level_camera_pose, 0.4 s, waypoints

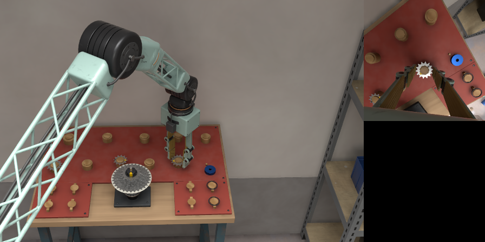R 24 1300 1299, 0 100 0, 78 0 -63, 59. Base. Camera 1343, 2 65 76, 100 -3 0
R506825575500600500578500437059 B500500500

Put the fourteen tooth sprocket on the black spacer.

R506823575500600500578500437049
